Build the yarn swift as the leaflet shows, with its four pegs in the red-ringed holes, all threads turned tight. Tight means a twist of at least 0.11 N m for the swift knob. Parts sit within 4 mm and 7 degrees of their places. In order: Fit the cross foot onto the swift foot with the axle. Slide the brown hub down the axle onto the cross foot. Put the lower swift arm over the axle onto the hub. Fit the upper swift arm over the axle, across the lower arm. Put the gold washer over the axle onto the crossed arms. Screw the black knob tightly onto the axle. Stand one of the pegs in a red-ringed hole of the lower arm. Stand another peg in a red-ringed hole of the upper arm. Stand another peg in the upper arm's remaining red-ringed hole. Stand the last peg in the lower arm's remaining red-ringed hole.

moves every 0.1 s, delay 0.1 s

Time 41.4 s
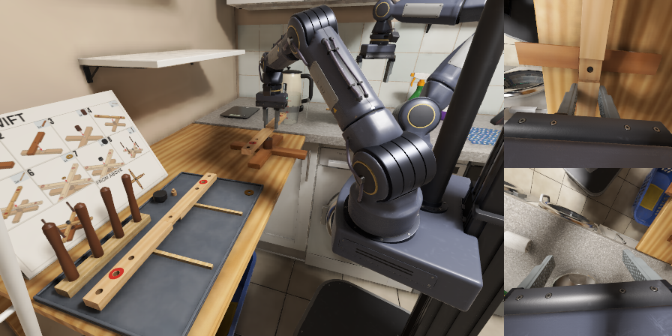C527 R612534498500600500401500485110e670481446 L516574482500600500407500536031e531493408

L500501500
L499499499
L499499497
L500499497
L502499498
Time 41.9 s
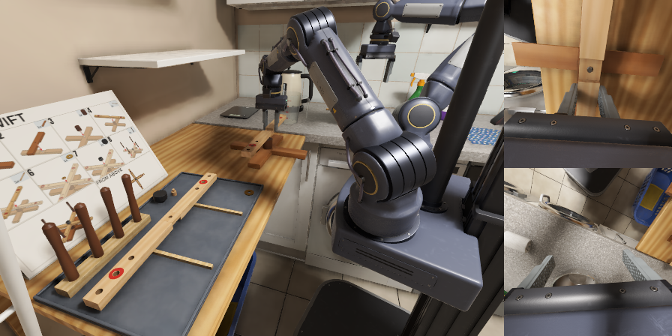C527 R612534498500600500401500485110e670481446 L516575482500600500407500536031e530493408

L501500498
L500500499
hold
L500499499
L500499499
hold
L500500498
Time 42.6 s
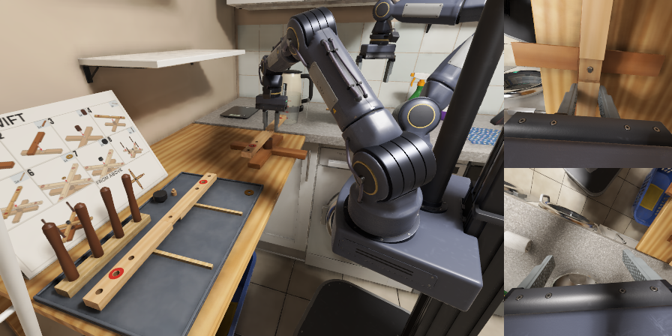C527 R612534498500600500401500485110e670481446 L516576482500600500407500536031e531494408

L500503498
L500507499
L501508499
L500508498500500500511
L500505498
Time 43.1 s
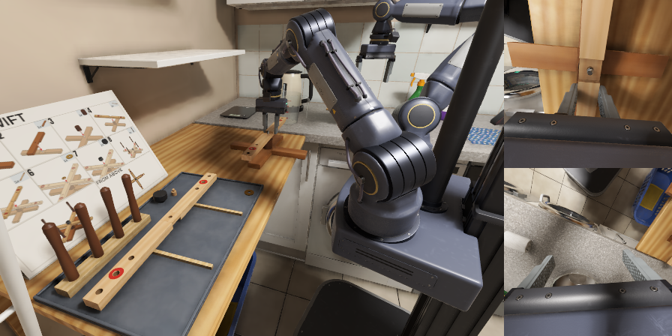C527 R611534498500600500401500485110e670481446 L516579482500600500407500536031e530495409

hold
L501500499
hold
hold
hold
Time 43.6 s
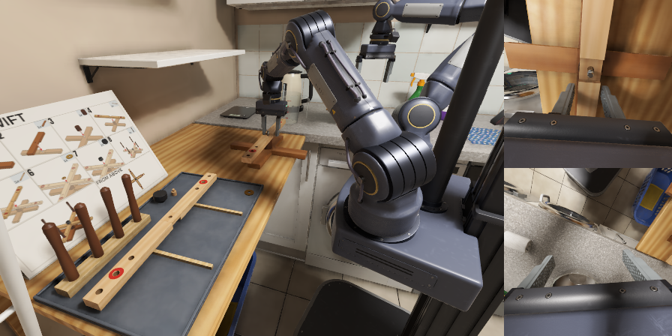C527 R612534498500600500401500485110e670481446 L516580482500600500407500536042e530495410

hold
L500497498
L499489496
L497479492
L492472481
L486471468
L481477460500499500500
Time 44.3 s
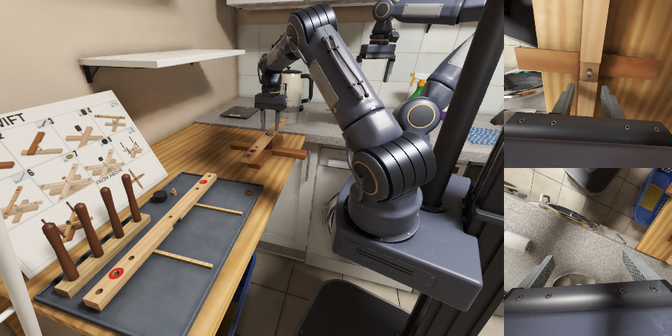C527 R612534498500600500401500485110e670481446 L513571476500600500407500536042e529488401

L478485455
L477491452500499500500
L477495453e497484465
L475498452
L475500453
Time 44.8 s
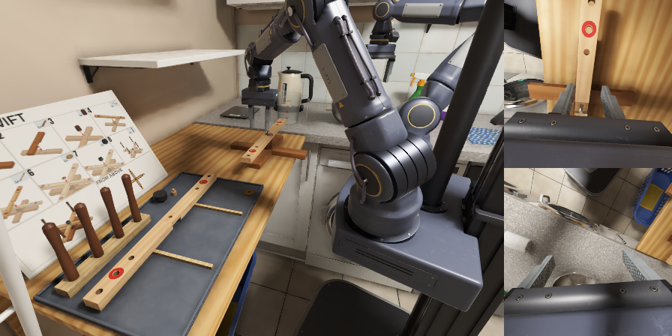C527 R611534498500600500401500485110e670481446 L501565452500600501406500535042e527478381

L473502452500499500500
L474504452
L475505454499499500500
L475506455
L473507455500499501500
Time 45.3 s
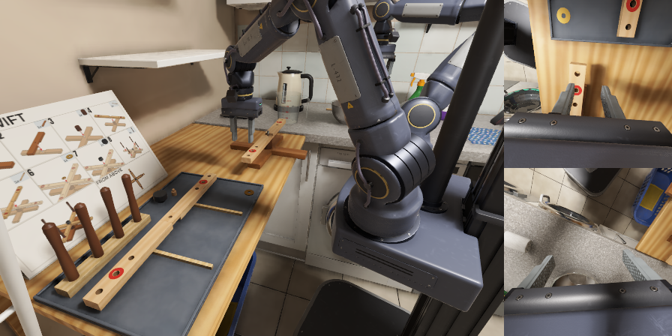C527 R611534498500600500401500485110e670481446 L487567426500600500406500533042e524475364

L473508455
L473508456500499500500
L472509455
L472510457
L472511458
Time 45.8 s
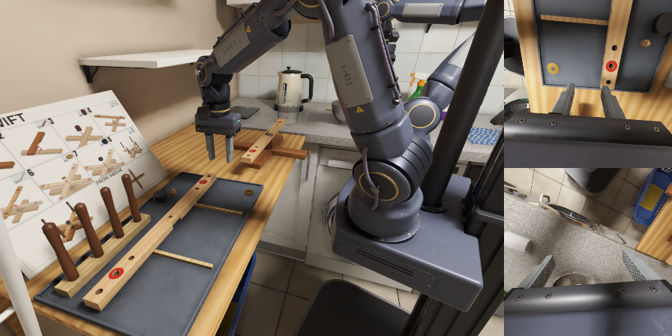C527 R611534498500600500401500485110e670481446 L472572402500600501405500532042e522476354

L471512458500499500500
L471513458
L473513461500499501500
L474514464
L481512474
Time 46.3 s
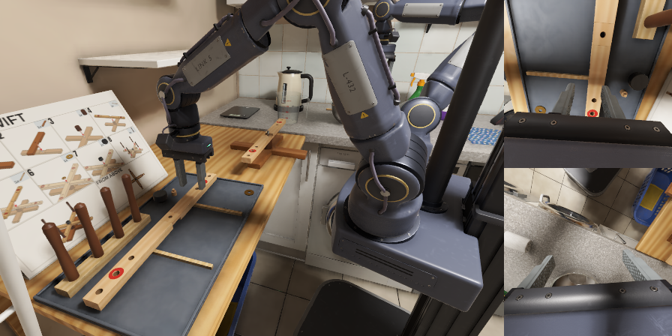C527 R611534498500600500401500485110e670481446 L457579379500600501405500531042e516480350

L488510483
L495505492
hold
hold
hold
hold
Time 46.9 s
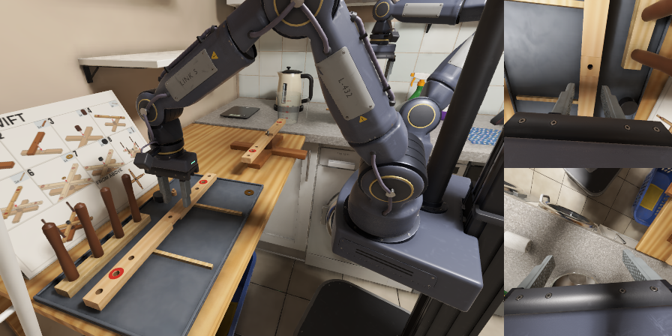C527 R611534498500600500401500485110e670481446 L452583373500600500405500531042e513482349

L501499501
hold
hold
hold
L501503500
L500506500
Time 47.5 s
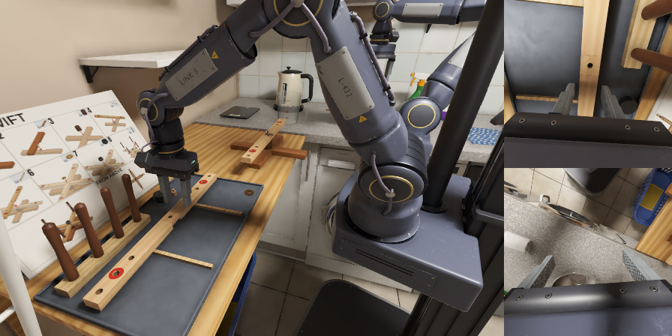C527 R611534498500600500401500485110e670481446 L452583373500600500405499531042e513482349

L500511500
L501513500
L501512500
L501509499500500500460
L501505499500500500460
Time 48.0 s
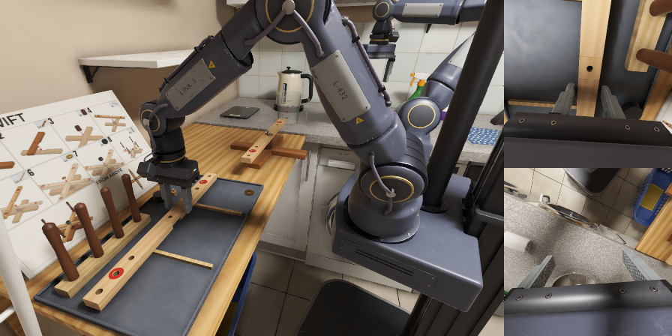C527 R611534498500600500401500485110e670481446 L452589374500600500405500531042e510484350

L501502500500500500460
L501500500
hold
L501500499500500500468
hold
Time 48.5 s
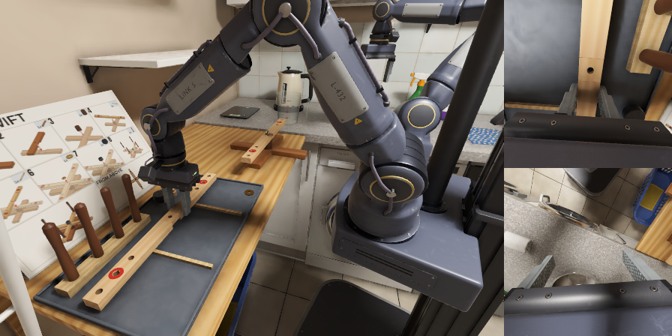C527 R611534498500600500401500485110e670481446 L452591374500600500405500531031e510484351

hold
L501498499
L502489500
L503479504500499500500
L507474514500495500500
L512475523500491500500
L516478530500487500500
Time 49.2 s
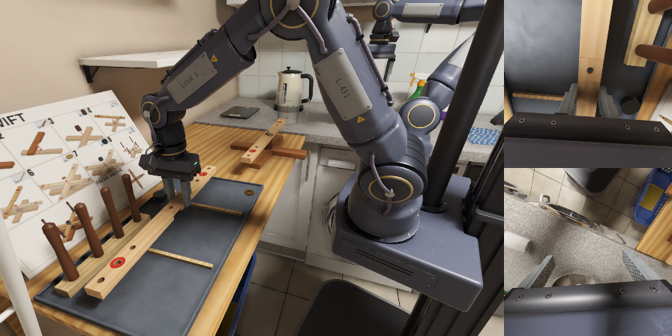C527 R611534498500600500401500485110e670481446 L454582378500600500403500525031e515481351

L519482532500484500500
L519486534500483500500
L519488535500482500500e510494517
L520490536500482500500
L520491536500483500500
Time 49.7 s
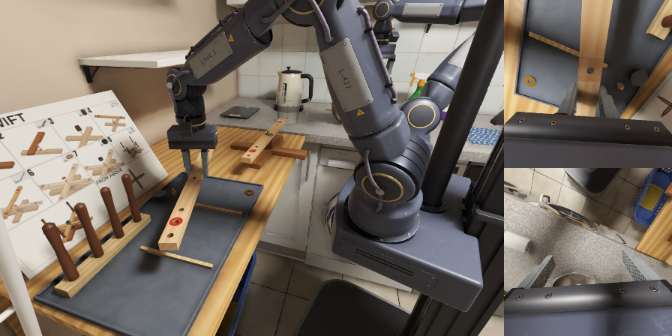C527 R611534498500600500401500485110e670481446 L463574397500600500400500493031e520477359

L519492535500484500500
L520492536500483500500
L520493535500482500500
L520494535500483500500
L520495536500483500500
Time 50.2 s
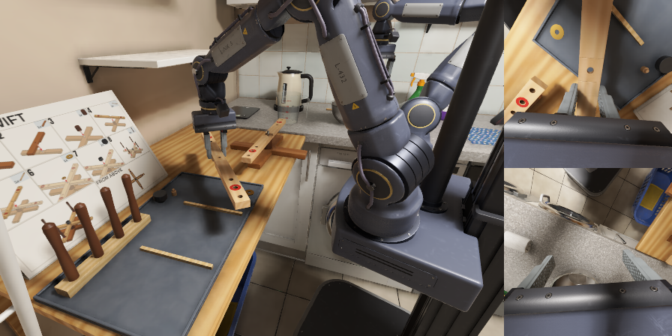C527 R611534498500600500401500485110e670481446 L474570419500600500409500459031e524477369

L520495536501482500500
L520495536501482500500
L520496535500483500500
L521497535500483500500
L520497535500483500500
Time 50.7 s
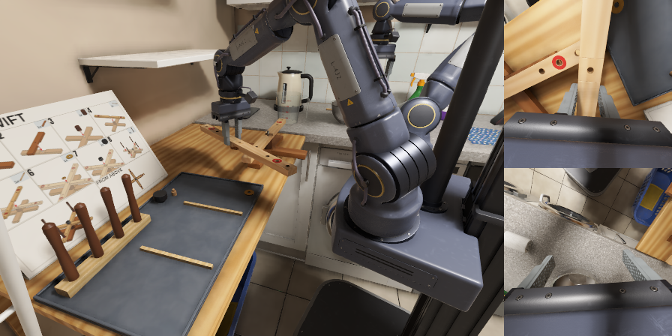C527 R611534498500600500401500485110e670481446 L484569437500600500426500433031e528478382

L521497536501483500500
L521498535501483500500
L520499534500483500500
L520499535500483500500
L519501533500486500500
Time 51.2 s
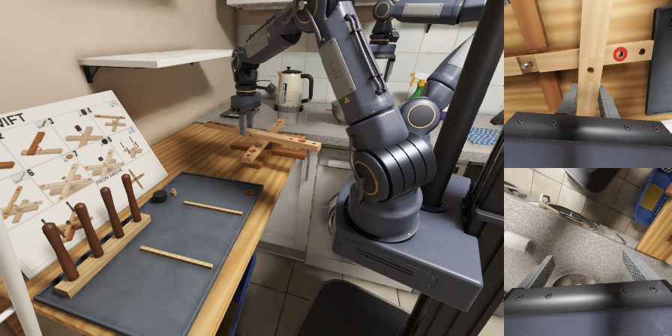C527 R611534498500600500401500485110e670481446 L496568460499600500454499411031e533483396

L518502530501489500500
L514503523501494499500
L510503516
L506502507500499500500
L502500501
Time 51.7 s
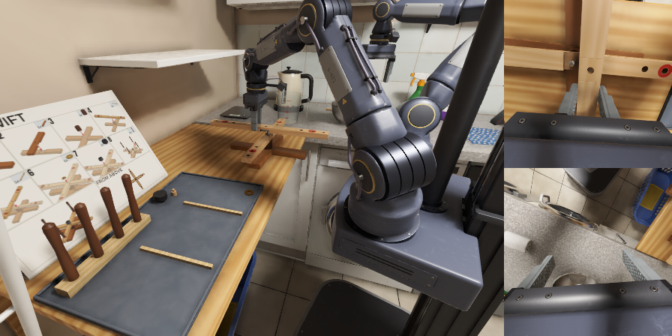C527 R611534498500600500401500485110e670481446 L502570471500600500464500407031e536487405

hold
hold
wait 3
L500499497
hold
hold
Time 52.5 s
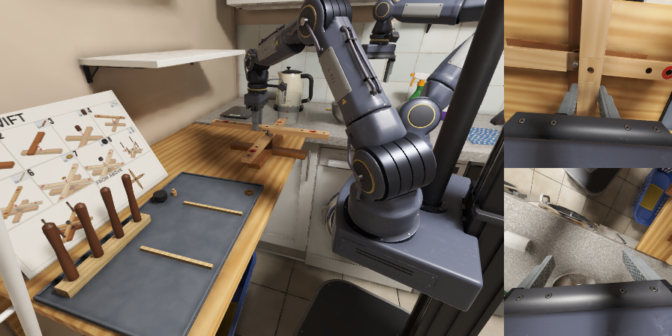C527 R612534498500600500401500485110e670481446 L502570471499600500465500406031e536487404

hold
L502499505500501499500
L504499511
L505500513
L504501511
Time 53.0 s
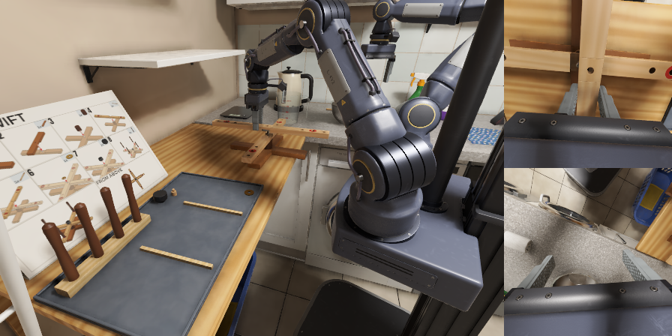C527 R611534498500600500401500485110e670481446 L503570474500600500464500407031e536490407

L502505505
L501509500
L500506498
L500501499
hold
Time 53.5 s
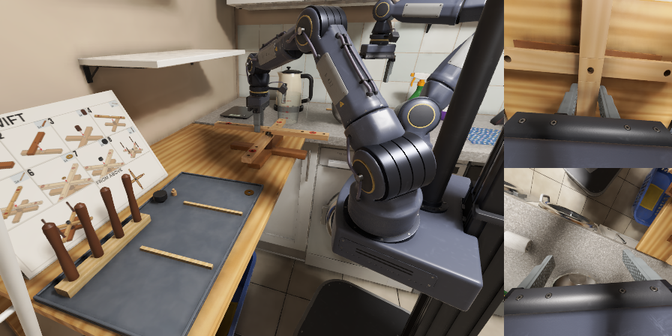C527 R611534498500600500401500485110e670481446 L504574477500600500464500407031e536492409

hold
L500500499
L500502499
L501503499
L501503499
L500503498
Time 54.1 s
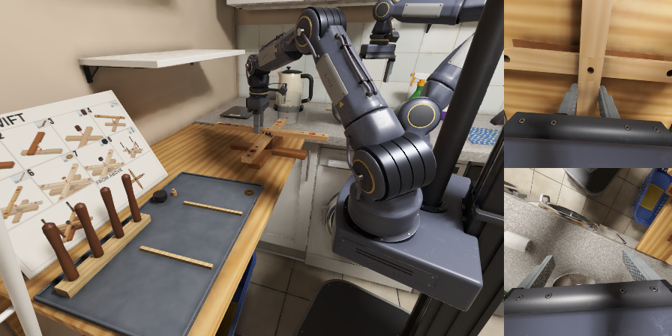C527 R611534498500600500401500485110e670481446 L504575477500600500464500407031e536492410

L500503497
L500503498
L500502499
L501501500
L501500500
